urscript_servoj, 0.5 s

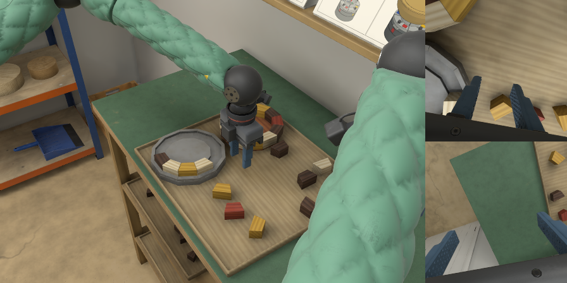R joints 123 47 -108 86 -69 98 -143, 836 -345 336, 0 0 -100, 0 100 0, 110. L joints 112 27 -117 94 -71 73 67, 820 55 81, -1 0 -100, 13 -99 0, 42. Torso joints 597. Camera 451 -649 823, 29 70 -66, 91 -42 -4
servoj([2.1448, 0.8176, -1.8896, 1.5043, -1.2015, 1.7028, -2.4924]) # right
rq_move(0) # right
servoj([1.9480, 0.4646, -2.0410, 1.6414, -1.2390, 1.2710, 1.1748]) # left
rq_move(158) # left
set_torso([0.597])

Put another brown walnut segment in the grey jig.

servoj([2.1478, 0.8180, -1.8886, 1.5085, -1.2007, 1.7042, -2.4885]) # right
servoj([1.8382, 0.2405, -1.9915, 1.2240, -1.1998, 1.3321, 1.0048]) # left
